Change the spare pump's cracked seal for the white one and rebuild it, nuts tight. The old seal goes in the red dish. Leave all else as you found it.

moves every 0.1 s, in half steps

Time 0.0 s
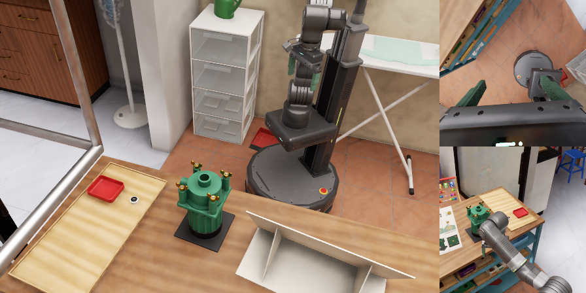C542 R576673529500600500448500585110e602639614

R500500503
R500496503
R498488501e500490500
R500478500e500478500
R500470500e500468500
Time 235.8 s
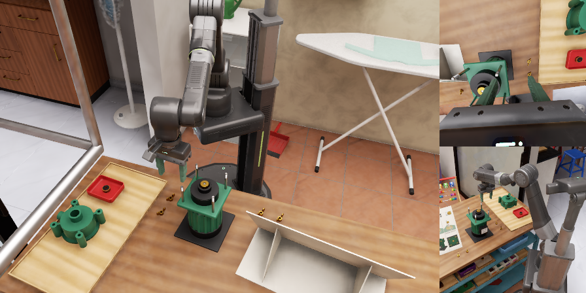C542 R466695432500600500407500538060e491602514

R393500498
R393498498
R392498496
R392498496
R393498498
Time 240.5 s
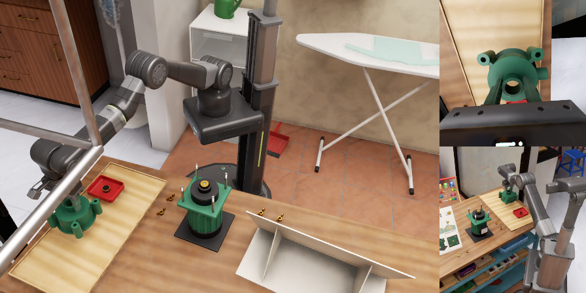C542 R388725428500600500407500538040e448641494

R501386502
R504388502
R507388502
R517390502
R530394503
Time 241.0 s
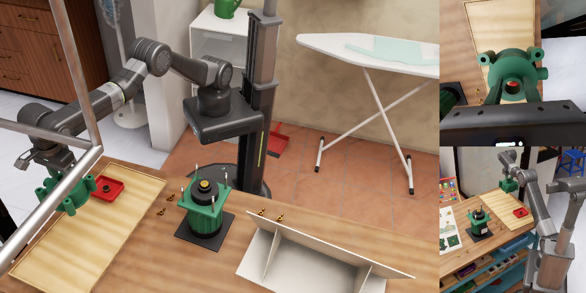C542 R391697428500600500408500538040e451633498

R549402505
R565414506
R580436507
R593456507
R602474508
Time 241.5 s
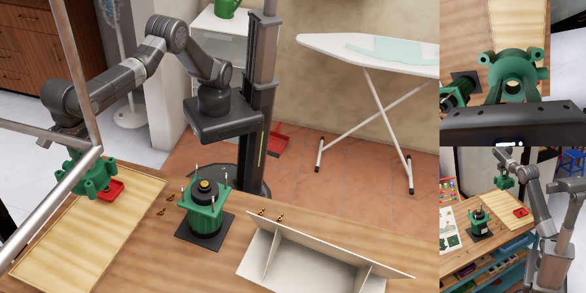C542 R412681429500600500408500538040e464618504

R604484509
R604490509
R602490508
R602490508
R602490508
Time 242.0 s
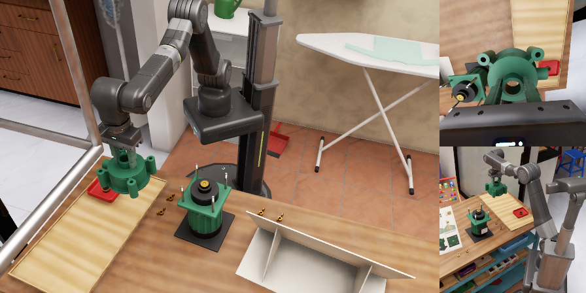C542 R441681430500600500408500538040e479606512

R604490509
R604490509
R604490509
R602490508
R602490508
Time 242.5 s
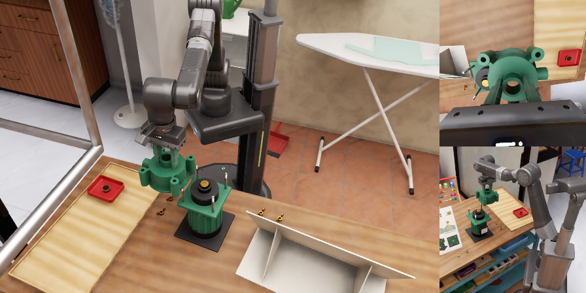C542 R469681432500600500408500538040e492600518

R602490508
R596490508
R586492508
R562498506
R536502505
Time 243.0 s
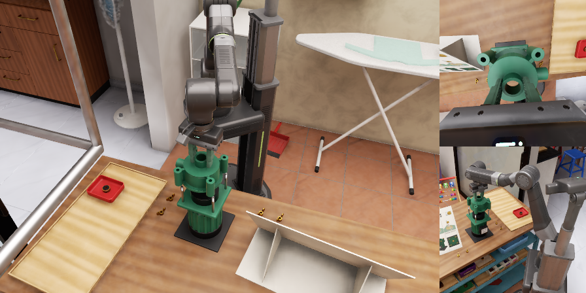C542 R492682433500600500407500538040e501598522

R515498504
hold
hold
R500492503
hold
R500498503
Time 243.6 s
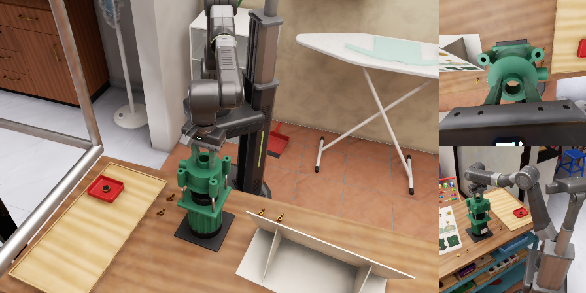C542 R493683433500600500407500538040e502598522

R500502503
R500504503
R500504503
R500504503
R500504503
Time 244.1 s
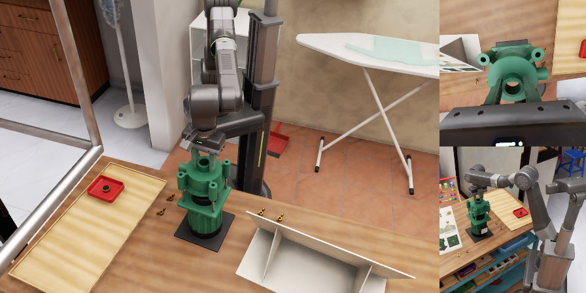C542 R493686433500600500407500538040e502598521

hold
hold
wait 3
R501490504
hold
hold
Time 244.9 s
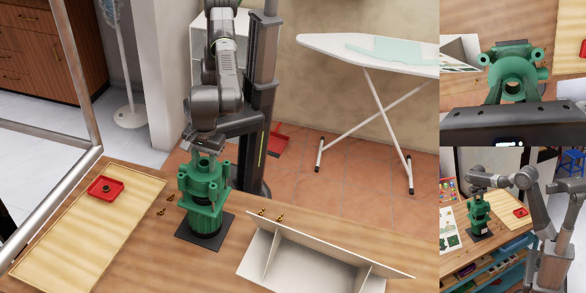C542 R493687433500600500407500538040e502598521

hold
R502512503
R502534503
R500544503
R500542503
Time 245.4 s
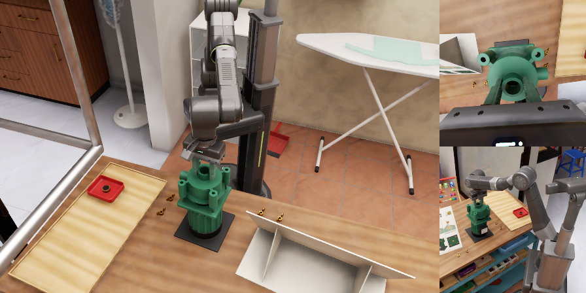C542 R493696433500600500407500538040e503600518

R500536503
R500526503
R501510504
R501496504
hold
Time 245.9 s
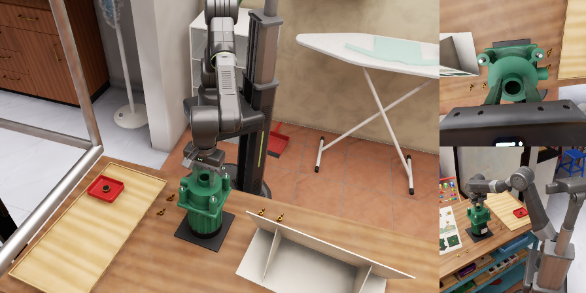C542 R493702433500600500407500538040e503601516

hold
R500500503500500500516
R500498503
hold
hold
hold
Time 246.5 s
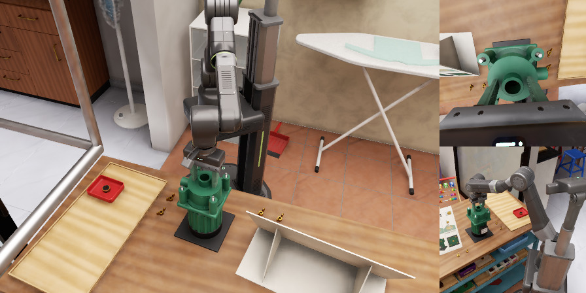C542 R493702433500600500407500538056e503601516

hold
R501486502
R501460502
R518448507499500498478
R548454517
R576470525
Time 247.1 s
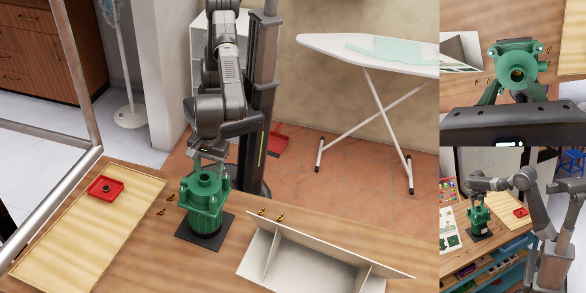C542 R498693435500600500407501538047e504599520

R593488527
R602500528
R603504530
R598516531
R592536529
